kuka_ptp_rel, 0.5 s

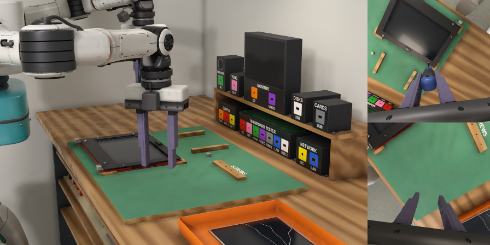R joints 101 71 -103 116 -88 86 -11, 394 -332 98, 0 0 -100, 82 -57 0, 50. L joints 99 32 -86 93 -82 98 -72, 477 134 187, 0 0 -100, -71 70 0, 31. Torso joints 332. Base. Camera 112 -1463 489, 28 93 -25, 96 -29 -2

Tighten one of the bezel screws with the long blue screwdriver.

R: PTP_REL {A1 0.08, A2 -0.01, A3 0.06, A4 -0.02, A5 0.09, A6 0.11, A7 -0.01}
L: PTP_REL {A1 -0.80, A2 -0.05, A3 1.21, A4 -0.09, A5 -0.57, A6 0.45, A7 -51.59}
L: GRIP(0.4)
